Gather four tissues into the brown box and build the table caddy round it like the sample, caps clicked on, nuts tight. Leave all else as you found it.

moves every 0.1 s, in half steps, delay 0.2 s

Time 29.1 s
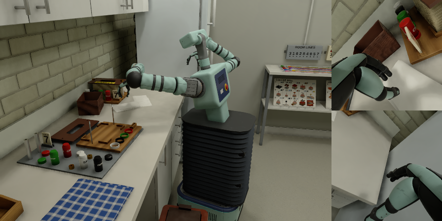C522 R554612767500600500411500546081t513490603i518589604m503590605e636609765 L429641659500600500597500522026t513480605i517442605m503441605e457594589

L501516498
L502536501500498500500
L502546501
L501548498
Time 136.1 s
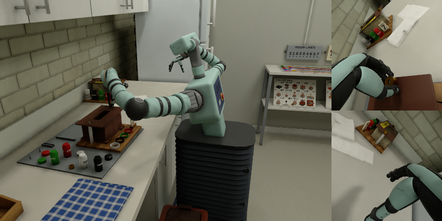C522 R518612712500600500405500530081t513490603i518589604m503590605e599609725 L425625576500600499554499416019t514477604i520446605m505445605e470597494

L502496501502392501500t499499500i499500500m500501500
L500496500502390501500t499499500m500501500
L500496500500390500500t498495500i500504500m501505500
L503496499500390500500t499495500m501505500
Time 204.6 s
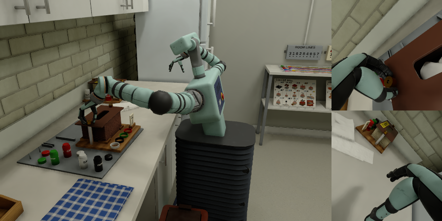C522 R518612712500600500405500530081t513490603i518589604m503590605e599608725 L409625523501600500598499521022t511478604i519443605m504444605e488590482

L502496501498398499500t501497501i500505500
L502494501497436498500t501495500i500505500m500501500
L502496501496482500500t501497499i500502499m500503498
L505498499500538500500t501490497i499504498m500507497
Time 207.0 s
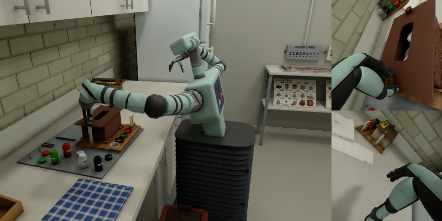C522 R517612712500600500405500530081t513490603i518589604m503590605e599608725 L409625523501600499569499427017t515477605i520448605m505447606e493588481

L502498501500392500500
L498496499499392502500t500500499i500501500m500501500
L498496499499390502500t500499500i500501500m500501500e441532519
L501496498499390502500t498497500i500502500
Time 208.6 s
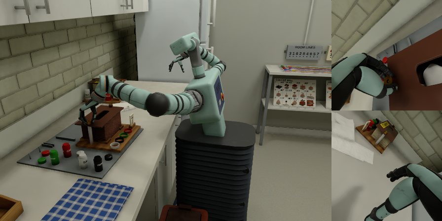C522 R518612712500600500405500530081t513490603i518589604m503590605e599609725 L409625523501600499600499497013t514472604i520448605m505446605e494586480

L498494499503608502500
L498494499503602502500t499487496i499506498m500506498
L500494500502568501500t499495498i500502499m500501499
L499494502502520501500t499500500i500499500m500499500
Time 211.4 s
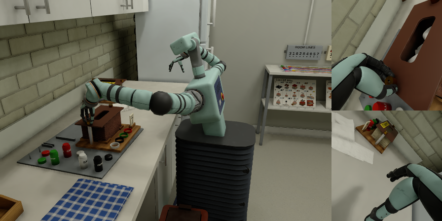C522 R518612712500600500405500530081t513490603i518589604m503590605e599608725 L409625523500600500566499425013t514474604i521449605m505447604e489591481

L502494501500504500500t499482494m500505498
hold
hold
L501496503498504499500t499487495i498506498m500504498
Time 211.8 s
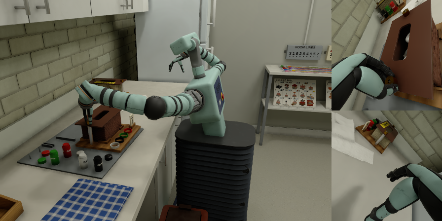C522 R518612712500600500405500530081t513490603i518589604m503590605e599608725 L409625522500600501551501414013t515474604i521449605m505448605e488592482

L501496503498498499500t500495499i499502500m500501500
L502496501500456500500t500501500i500499500m500499500
L502496501500414500500t500501500i500499500m500498500
L503496502498396499500t500501500i500498500m500498500
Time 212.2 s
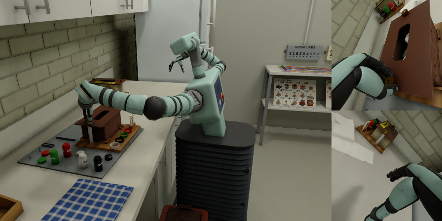C522 R518612712500600500405500530081t513490603i518589604m503590605e599608725 L409625523500600500555500416015t515475604i521448606m505448605e490590481

L503496502500392500500t500501500i500498500m500497500
L502498501500392500500t501502500i500497500m500497500
L503498499500392500500t500500499i500499500m500499500
L501496498499390502500e439540518
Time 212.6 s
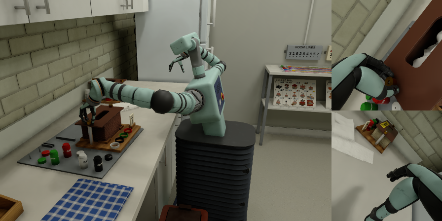C522 R518612712500600500405500530081t513490603i518589604m503590605e599608725 L409625523501600500598499480020t514477605i521446606m505444605e494586481

L501496498499388502500t498497500i499504499m500499500
L502496501497390501500t498497501i499506500
L500496500497398501500
L500494500497436501500t499496500i499500500
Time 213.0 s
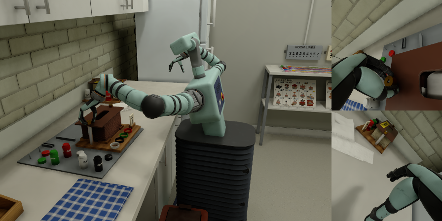C522 R518612712500600500405500530081t513490603i518589604m503590605e599608725 L409625523501600502580498560019t514476604i521446605m505443605e479594486

L503496499497482501500t500498499i499503499
L506498497498538499500t501491497i499506498m500503499
L505498496501584498500t502485495i499510497m500507498e555496458
L504498498501606498500t502482494i498512496m500508497
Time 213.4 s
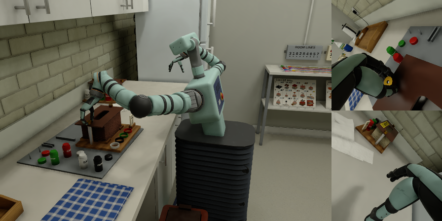C522 R518612712500600500405500530081t513490603i518589604m503590605e599609725 L409625523500600500557500582017t512474604i520448606m505442605e476595489

L504496498500612500500
L501496498502612501500i497512496
L501496498502612501500t500484494
L499494497502612504500
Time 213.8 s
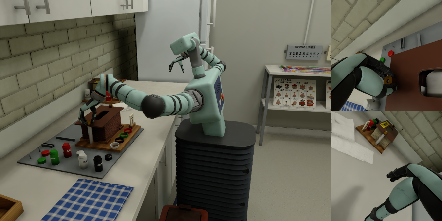C522 R518612712500600500405500530081t513490603i518589604m503590605e599609725 L409625523502600500598498519013t514472604i521449606m506445604e492588481

L499494497502610504500
L498494496501608503500
L497494498502602501500t500487496i499508497m500504499
L498494499503568502500t500495499i500503499m500501500
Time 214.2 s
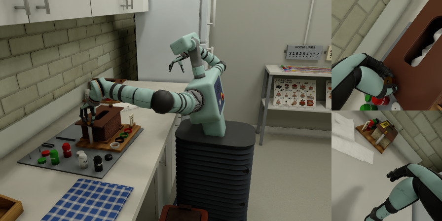C522 R518612712500600500405500530081t513490603i518589604m503590605e599608725 L409625523501600499580499440013t514473604i520449606m506445604e492588481

L498494499503520502500t499500500i500499500m500499500
L500494500500462500500t499501500i499499500m500498500
L502496501497414501500i499498500m500497500
L502496501499396502500t499501499i499498500m500497500
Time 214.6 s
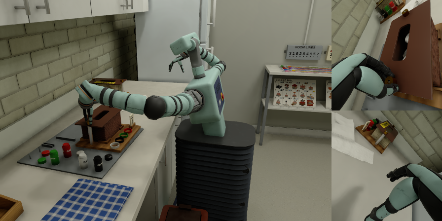C522 R518612712500600500405500530081t513490603i518589604m503590605e599608725 L409625523501600500555500417016t515475605i520448606m506445604e490590481

L502496501501392503500t499502499i500498500
L502498501502392501500i500498499m500500499
L500498500502392501500t499500500i500499500m500503500
L498496499499390502500i500498500m500503501
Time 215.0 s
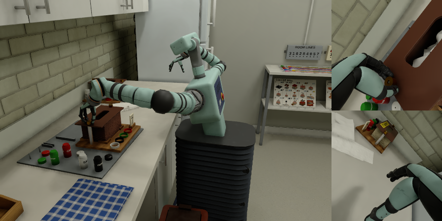C522 R518612712500600500405500530081t513490603i518589604m503590605e599608725 L409625523501600500598499480021t514477604i520445606m506442604e494586480

L499496497499388502500i500503500m500497502e419546532
L501496498500390500500t500496500i500506499
L502496501498398499500
L502496501496436500500t500496500i500501500
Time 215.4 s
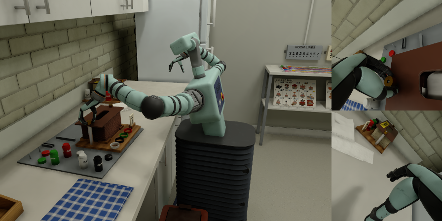C522 R517612712500600500405500530081t513490603i518589604m503590605e599608725 L409625523500600502580499560020t513477604i520446606m506442605e479594486

L502496501497482501500t500497499i499502499m500503499
L505498499501538498500t501491497i499506498m499507498e523500481
L505498496501584498500
L504496498500606500500t501494498m500503499
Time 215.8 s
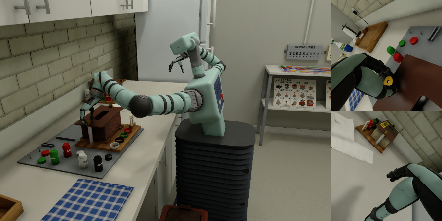C522 R518612712500600500405500530081t513490603i518589604m503590605e599609725 L409625523500600501557499582017t512474604i520447605m506442605e476594489

L503496499500612500500t500493498i499507498m500502499
L503496499500612500500t500491497m500503499
L501494498502612501500t500489497i499508498m500504499
L499494497503610502500t500487496i498509497m500505498
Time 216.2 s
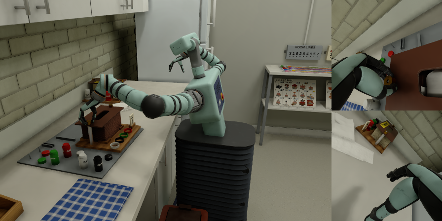C522 R518612712500600500405500530081t513490603i518589604m503590605e599609725 L409625523502600500598498518014t514473603i520448605m505444604e492588481

L499494497503608502500t500486495i498509497m500506498
L498494496502608501500t500485495
L497494498503604502500t500484494i499510497m500506498
L498494499503566502500
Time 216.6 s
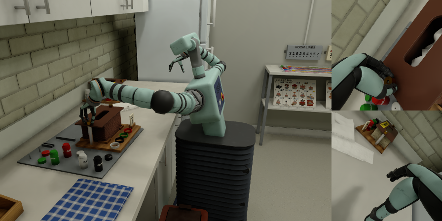C522 R518612712500600500405500530081t513490603i518589604m503590605e599609725 L409625523501600499580498440013t514473604i520449605m505446604e492588481

hold
hold
Lt497483494
L499494502502502501500t498487496i498507498m500503499
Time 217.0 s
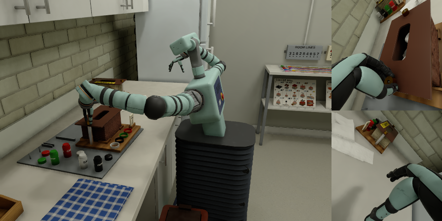C522 R518612712500600500405500530081t513490603i518589604m503590605e599609725 L409625523500600500551500414013t515473604i521449605m505446604e488592482

L499494502502504501500t499496499i499502500m500501500
L500496500500498500500t501500500i500499500m500499500
L500496500500458500500t500501500i500499500m500499500
L500496500500414500500t500501500i500498500m500498500
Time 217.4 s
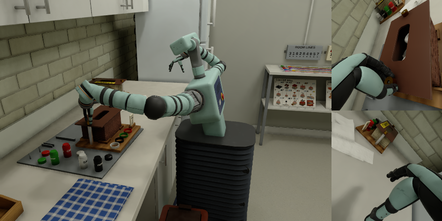C522 R518612712500600500405500530081t513490603i518589604m503590605e599609725 L409625523500600500550500413014t515474604i520449606m505446604e488592482

L502496501499396502500t500501500i500497500m500497500
L503496502499392502500m500498500
L502496501502392501500t501501499m500501500
L500498500502390501500t499500499i500498499
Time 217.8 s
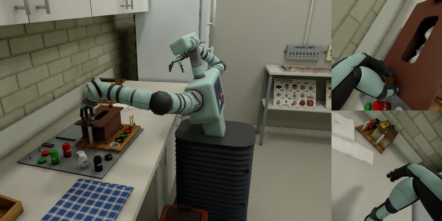C522 R518612712500600500405500530081t513490603i518589604m503590605e599609725 L409625523501600499592499460019t515476604i521446606m505443604e495586480

L498498499499390502500t499500500i500499500
L499496497499390502500t497499501i500504500m500499501e422544531
L503496499500390500500t498497501
L502496501498398499500t499496501i499506500
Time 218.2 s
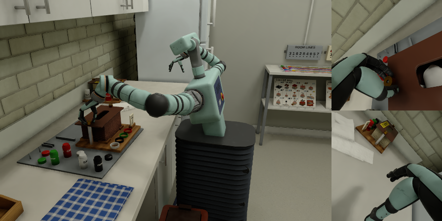C522 R518612712500600500405500530081t513490603i518589604m503590605e599609725 L409625523501600501591499541020t515477604i521444605m505444605e484593484

L500494500496434500500t500495500i499501500m500499500
L503494499497482501500t500498499i499502499m500501499
L506498497500538500500t501492497i499505498m500505498
L505500496501584498500t502487496i499509498m500507498e555496458
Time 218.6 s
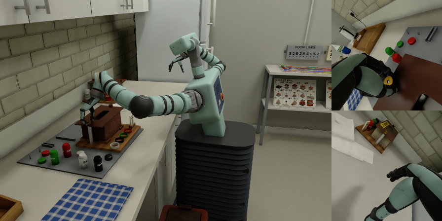C522 R517612712500600500405500530081t513490603i518589604m503590605e599609725 L408625523500600500552500585017t512474605i520447606m505442605e474594491

L504498498500606500500t501485495i498511497m500507498
L503496499500612500500t500484494m500507498
L501496498500612500500t500482494i498512496
L501496498502612501500
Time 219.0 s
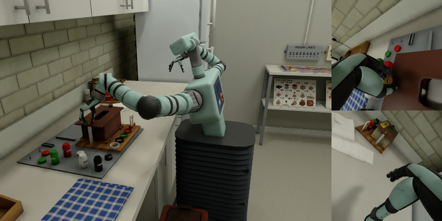C522 R518612712500600500405500530081t513490603i518589604m503590605e599609725 L409625523501600500592499539013t514472604i520448606m505444605e488590482

L501496498503610502500i498511496
L499496497503608502500t500483493m499508497
L497494498502608501500
L497494498502602501500t500486495i498507497m500505498
